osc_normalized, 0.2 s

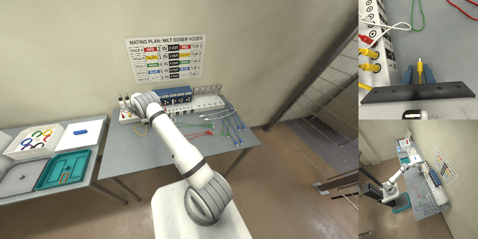R 671 121 18, -9 -58 -81, -94 31 -12, 28. Base. Head -17 47. Camera -1 126 747, 65 -20 -73, -29 -96 0

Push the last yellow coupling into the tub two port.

[0.000, 0.000, 0.000, 0.000, 0.000, 0.000, 1.00, 0.000, 0.000, 0.000, 0.000, 0.000]
